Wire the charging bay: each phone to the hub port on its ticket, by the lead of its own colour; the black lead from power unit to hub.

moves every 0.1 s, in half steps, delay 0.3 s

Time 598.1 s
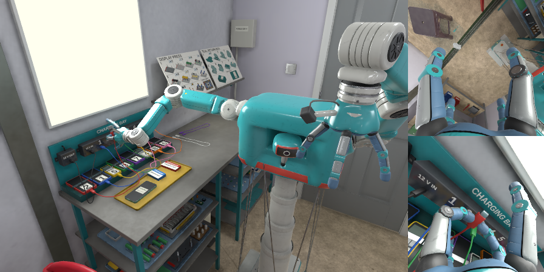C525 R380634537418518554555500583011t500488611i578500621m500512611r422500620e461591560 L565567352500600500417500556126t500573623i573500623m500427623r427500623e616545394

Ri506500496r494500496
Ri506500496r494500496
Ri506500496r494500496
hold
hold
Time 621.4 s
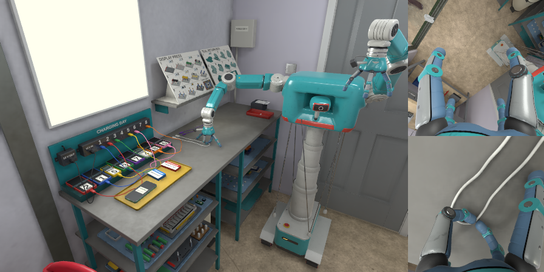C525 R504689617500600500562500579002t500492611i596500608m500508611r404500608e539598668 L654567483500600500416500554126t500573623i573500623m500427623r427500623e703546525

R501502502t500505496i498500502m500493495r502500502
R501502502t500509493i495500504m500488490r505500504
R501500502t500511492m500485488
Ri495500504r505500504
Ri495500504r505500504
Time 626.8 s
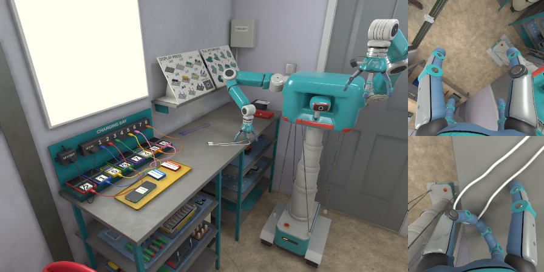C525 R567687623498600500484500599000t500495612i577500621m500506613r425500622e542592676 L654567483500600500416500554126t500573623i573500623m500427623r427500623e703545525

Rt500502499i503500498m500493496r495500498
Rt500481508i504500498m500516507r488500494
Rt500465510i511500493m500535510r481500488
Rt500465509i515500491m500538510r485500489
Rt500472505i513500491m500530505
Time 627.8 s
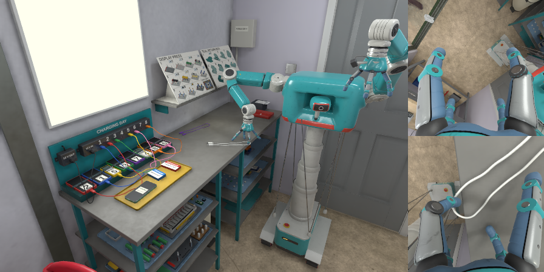C525 R567686623498600499484500599068t500454623i595500609m500536621r407500612e542592677 L654568482500600500416500554126t500573623i573500623m500427623r427500623e703545525

Rt500503501m500518501
hold
R501508507499500498500m500512501
R499512508499502496500m500510501
R501508510m500509501
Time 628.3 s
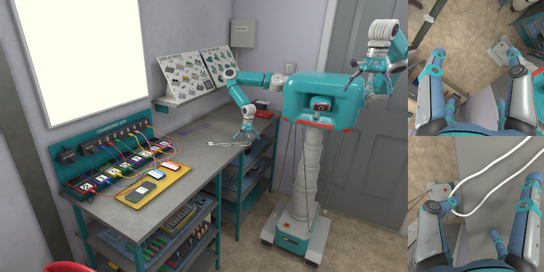C525 R567686622498600500484499599081t500455623i595500610m500549622r408500612e541592676 L654568482500600500416500554126t500573623i573500623m500427623r427500623e703545525

R501504510497500497500m500508501
R499492508m500506501
R494476505m500504501
R480458496497502500500m500494500
R464450492497506500500m500490500
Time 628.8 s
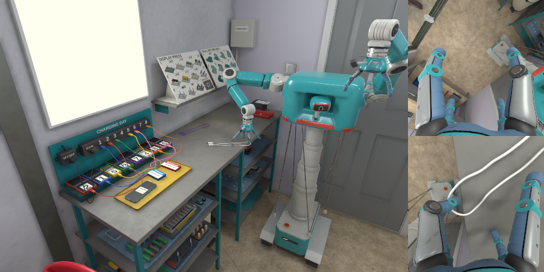C525 R567686623500600501485499599084t500455623i595500610m500553623r408500612e542592676 L654568482500600500416500554126t500573623i573500623m500427623r427500623e703545525

R437450488498508501500
R413452482500510500500m500494499
R400466478500512500500
R390482473500514500500m500498500
R386494474500514500500
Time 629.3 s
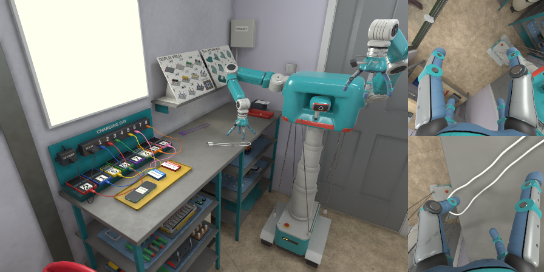C525 R556675621500600500489500599079t500455623i595500610m500547623r408500612e544584681 L654567483500600500416500554126t500573623i573500623m500427623r427500623e703545525

R383500474500514500500
R390506476500514500500
R402510478500514500500
R423512484498510501500e489520462
R447512490498506501500e492514470
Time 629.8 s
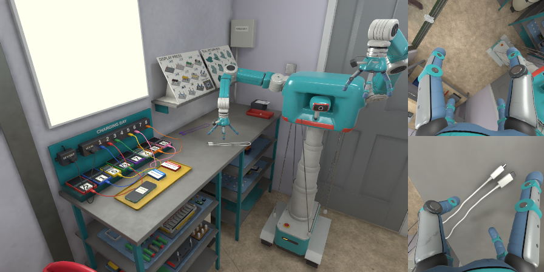C525 R525672614501600500502500600076t500455623i595500610m500545623r408500612e543586677 L654567483500600500416500554126t500573623i573500623m500427623r427500623e703545525

R472506495
hold
hold
hold
hold
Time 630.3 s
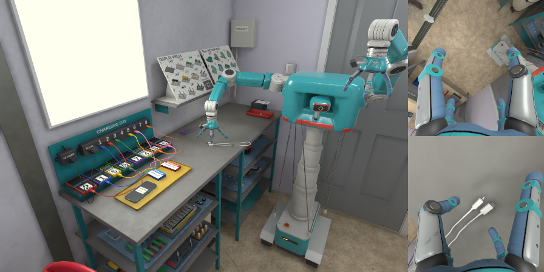C525 R509676610501600500509500600076t500455623i595500610m500544623r408500612e540591668 L654568482500600500416500554126t500573623i573500623m500427623r427500623e703546525

R503510485496506501500
R505520469490512503500
R507526465490514503500
R508530469491512502500
R504528483494508502500
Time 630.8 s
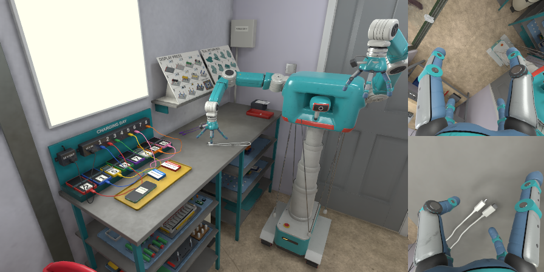C525 R510677608500600497512503599076t500455623i595500610m500544623r408500612e540591667 L654567483500600500416500554126t500573623i573500623m500427623r427500623e703546525

R496520498
R487510506
R479502510
R482498516
R490498522
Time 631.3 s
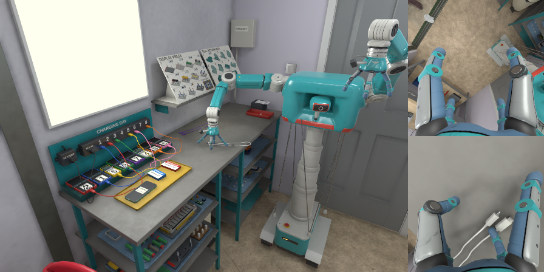C525 R510685602498600492519508598076t500455623i595500610m500544623r408500612e539596664 L654567482500600500416500554126t500573623i573500623m500427623r427500623e703546525

R497498524m500501500
R501498523
hold
Rm500502500
hold
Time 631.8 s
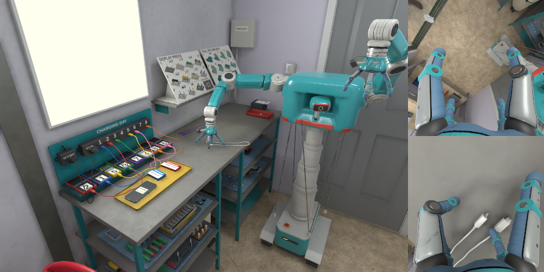C525 R507685607498600492519508598075t500455623i595500610m500544623r408500612e539596666 L654567483500600500416500554126t500573623i573500623m500427623r427500623e703546525

hold
R501498502
hold
Rt500504499m500496498
R501500502503500500500t500510494m500488490
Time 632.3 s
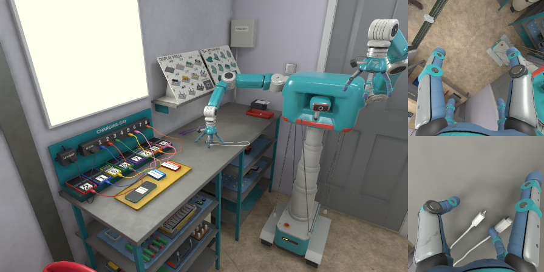C525 R507685608498600492519508598076t500455623i595500610m500545623r408500612e539596667 L654567482500600500416500554126t500573623i573500623m500427623r427500623e703546525

R503500503t500512490m500487488
R504500502506500500500t500512490m500488491
R505502503508500501500t500509494m500489496
R507502502508500501500t500506497m500489499
R505502503508500501500m500494500
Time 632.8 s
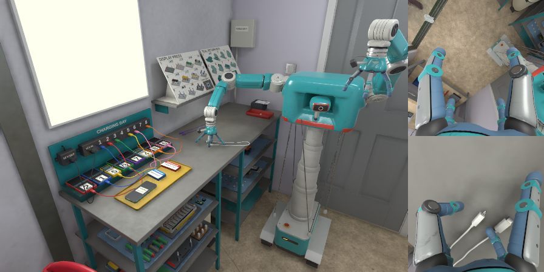C525 R507685608498600494519507598053t500466616i595500610m500532613r408500612e539596666 L654568482500600500416500554126t500573623i573500623m500427623r427500623e703546525

R505502503t500503500m500495500
R503502503501500502500t500505500m500496500
Rt500507500
R501500502
R501502502t500504500
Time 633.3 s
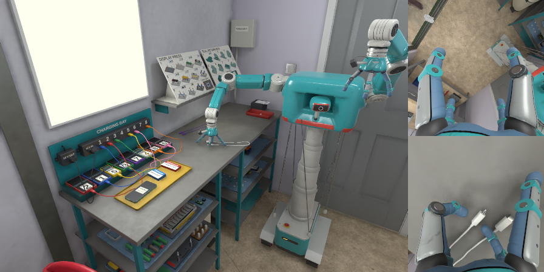C525 R508687609497600500519500598033t500475611i595500610m500521612r408500612e539597664 L654568482500600500416500554126t500573623i573500623m500427623r427500623e703546525

R501502504t500500499i501500499m500495498r497500497
Rt500501500m500499500r496500497
R500498503i502500498r498500498
R500500503
Rm500501500r497500497
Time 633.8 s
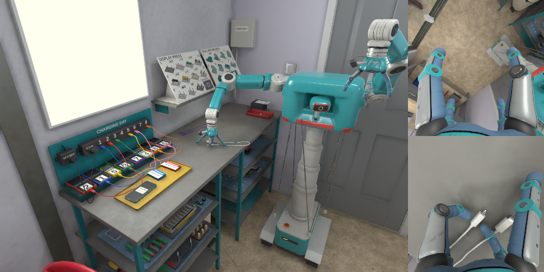C525 R508688609497600500519500598023t500481611i595500610m500517611r408500612e539597664 L654568482500600500416500554126t500573623i573500623m500427623r427500623e703546525

Rr498500498
R503498503r498500498
R503500503
Rr497500497
R500504503r496500496
R500506503r495500496
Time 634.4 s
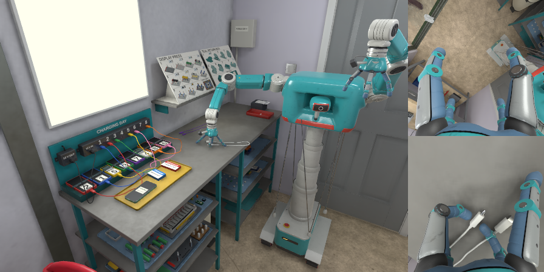C525 R508688610497600500519500598023t500482611i595500610m500518611r409500613e539597664 L654567482500600500416500554126t500573623i573500623m500427623r427500623e703546525

R501504502r495500496
Rr496500496
Rr496500496
hold
Rt500504500i501500499m500496500r498500498
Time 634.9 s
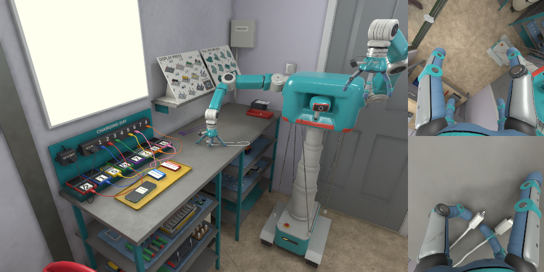C525 R508689610497600500519500598023t500482611i595500610m500518611r405500610e539598664 L654567483500600500416500554126t500573623i573500623m500427623r427500623e703546525

R501498502r500500499
Rt500504500m500496500
R501496502t500504500m500496500
Rt500504500m500496500r499500499
Rt500504500i502500498m500496500r499500499
Rt500504500m500495500
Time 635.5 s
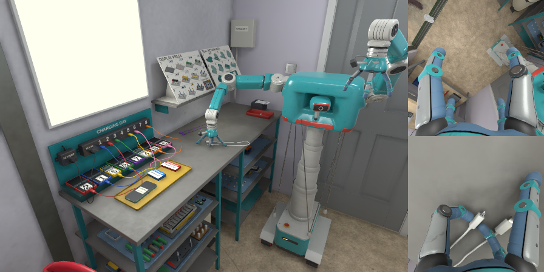C525 R508689610497600500519500598015t500486611i594500610m500514611r404500609e539598664 L654567482500600500416500554126t500573623i573500623m500427623r427500623e703546525

Rt500501499m500497498
Rt500506495i499500500m500490492r501500501
Rt500510491i497500502m500484486r503500503
Rt500511491i495500504m500484486r506500505
Rt500511492i496500503m500484488r507500505
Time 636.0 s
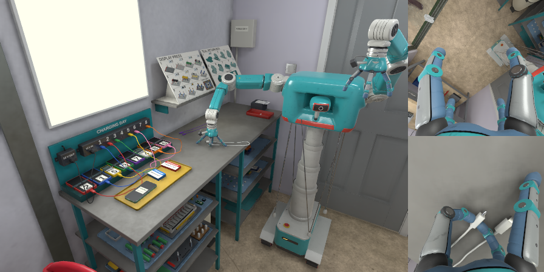C525 R508689610497600500519500598008t500489611i594500611m500511611r405500610e539598664 L654567483500600500416500554126t500573623i573500623m500427623r427500623e703546525

Ri497500502m500484487r507500505
hold
Ri498500501m500483487
R500494503
R501484504
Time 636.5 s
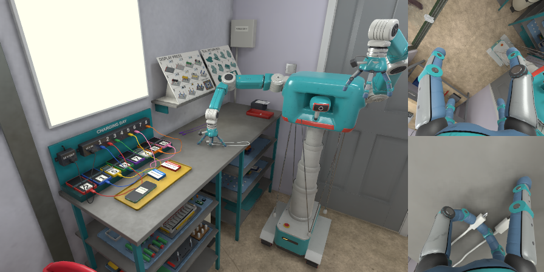C525 R508689610497600500519500598005t500491610i586500617m500510610r408500612e539597664 L654567483500600500416500554126t500573623i573500623m500427623r427500623e703546525

R503470510501504502500r506500504
R505456515501506504500r506500504
R508442528501510507500
R510436536502514509500r506500503
R510438542503516510500r506500503
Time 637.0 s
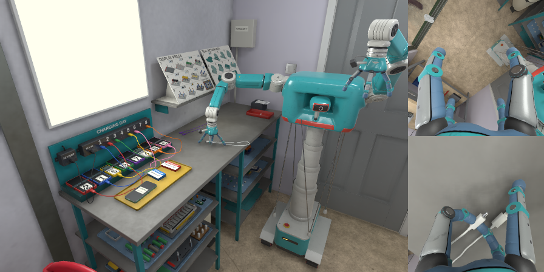C525 R508684611496600501521500598005t500491610i581500620m500510610r414500616e539595666 L654568482500600500416500554126t500573623i573500623m500427623r427500623e703546525

R511444541504516507500r506500503
R510454533502512506500r505500503
R507468523502508506500
R503482513
hold
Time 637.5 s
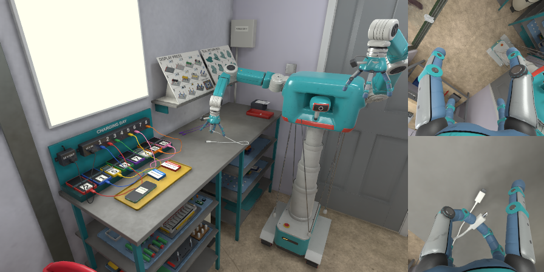C525 R511669621489599504533500594005t500491610i581500620m500510610r422500620e543585677 L654567483500600500416500554126t500573623i573500623m500427623r427500623e703546525

hold
hold
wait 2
B502500500
B509500500
B519500500
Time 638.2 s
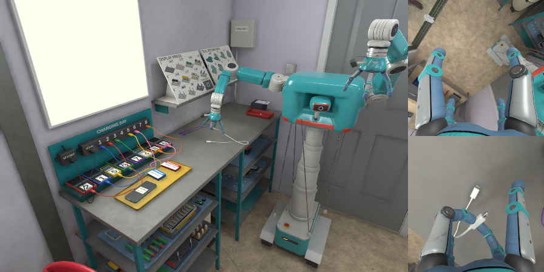C525 R511666623487599506536500593005t500491610i581500620m500510610r424500622e544583680 L654567483500600500416500554126t500573623i573500623m500427623r427500623e703546525

B528500500
B537500499
B545500499
B552500499
B558500499
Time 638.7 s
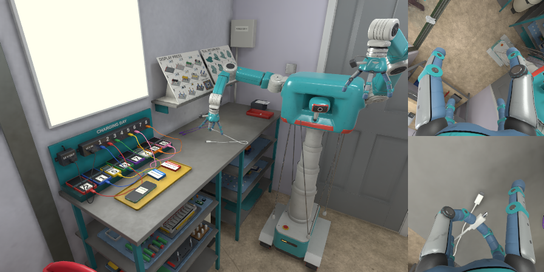C525 R507666617487599505536500593005t500491610i581500620m500510610r424500622e540583674 L650567476500600500416500554126t500573623i573500623m500427623r427500623e699546519

B563500498
B565500498
B567500498
B568499498
B566499498
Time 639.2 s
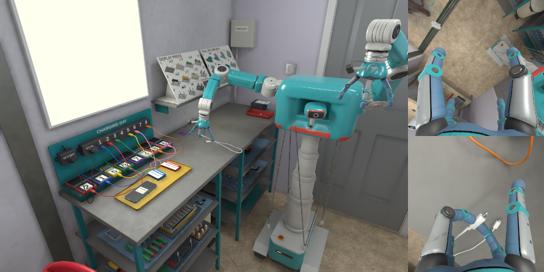C525 R491666592487599505536500593005t500491610i581500620m500510610r424500622e524583649 L633567451500600500416500554126t500573623i573500623m500427623r427500623e683546494

B562499500
B558499502
B552499502
B545499502
B537500502
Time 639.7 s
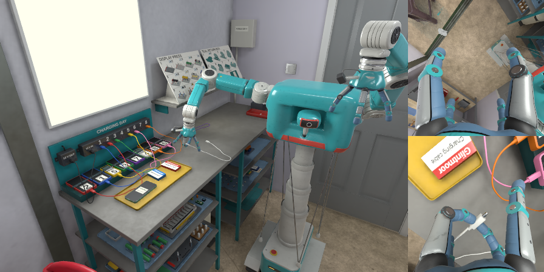C525 R471666563487599506537499593005t500491610i581500620m500510610r424500622e505583620 L612568421500600500417500555126t500573623i573500623m500427623r427500623e662546463

B528500502
B518500502
B509500502
hold
hold
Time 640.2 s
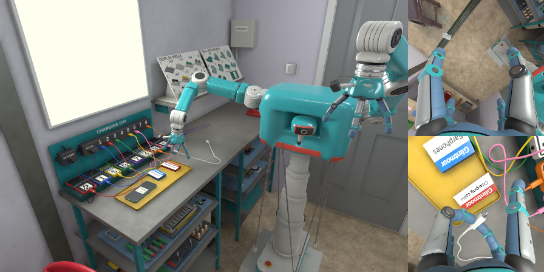C525 R458666544487599506537499593005t500491610i581500620m500510610r424500622e493583601 L599568401500600501417500555126t500573623i573500623m500427623r427500623e650546444

hold
hold
hold
hold
hold
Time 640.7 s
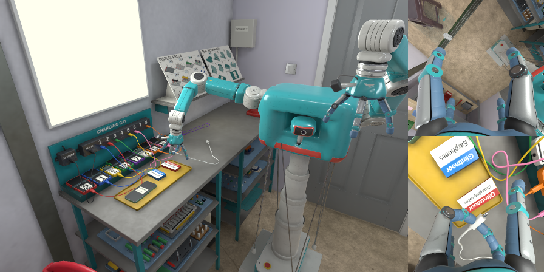C525 R458666542487599506536500593005t500491610i581500620m500510610r424500622e491583599 L599567400500600500416500555126t500573623i573500623m500427623r427500623e649546443

R489498502500504500500
R471498504500510503500
R454498505501516504500
R444500509501520504500
R444504514500518503500
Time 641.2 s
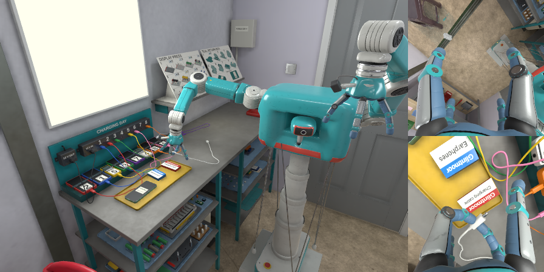C525 R456666541487599506537500593005t500491610i581500620m500510610r424500622e491583598 L599567400500600500416500555126t500573623i573500623m500427623r427500623e649546443

R445506519501512502500
R452506520501508502500
R460506521500506503500
R470506518500506503500
R480502514
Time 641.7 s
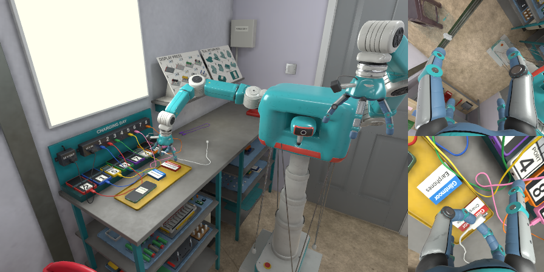C525 R442667544485599509551500586005t500491610i581500620m500510610r424500622e489586594 L599567400500600500416500555126t500573623i573500623m500427623r427500623e649546443

R491500508
hold
hold
hold
hold
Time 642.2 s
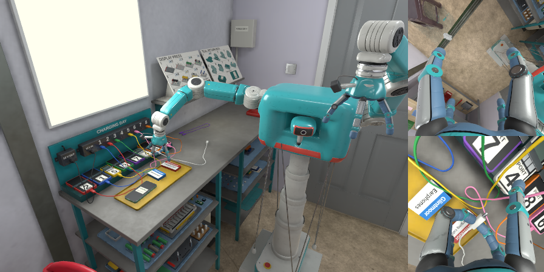C525 R434669548485598510554500584005t500491610i581500620m500510610r424500622e488589592 L599567400500600500416500555126t500573623i573500623m500427623r427500623e649546443

Ri505500497r492500495
Rr489500494
Rr489500493
Ri504500497r489500493
Ri504500497r491500493
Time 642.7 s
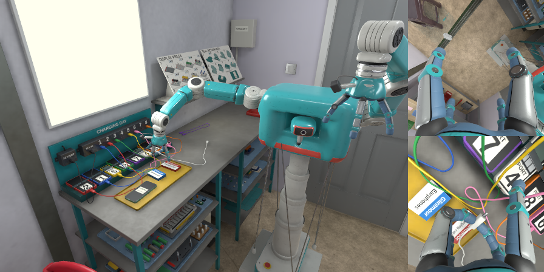C525 R434669548484598510554500584005t500491610i582500620m500510610r423500622e488589592 L599567400500600500416500555126t500573623i573500623m500427623r427500623e649546443

Ri504500497r492500493
Rr494500494
Ri504500497r494500495
hold
hold
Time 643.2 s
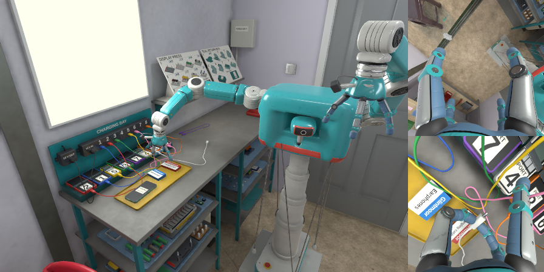C525 R434669548484598510554500584005t500491610i586500617m500510610r408500611e488589592 L599567400500600500416500555126t500573623i573500623m500427623r427500623e649546443

hold
hold
R502498499
hold
hold
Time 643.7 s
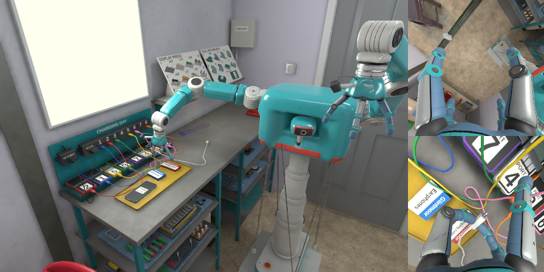C525 R434669548484598510554500584005t500491610i588500615m500510610r402500606e488589592 L599567400500600500416500555126t500573623i573500623m500427623r427500623e649546443

R500496500
hold
Ri504500497
hold
Ri504500497
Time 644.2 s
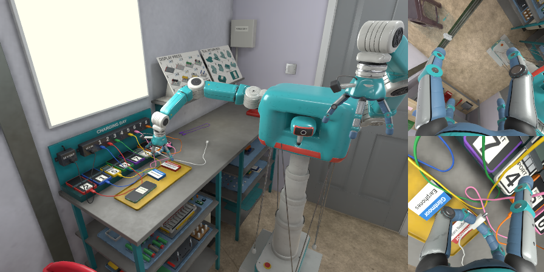C525 R434669548484598510554500584005t500491610i588500615m500510610r402500606e488589592 L599567400500600500416500555126t500573623i573500623m500427623r427500623e649546443

Ri504500497
Ri504500497
Ri504500496
Ri504500496
hold
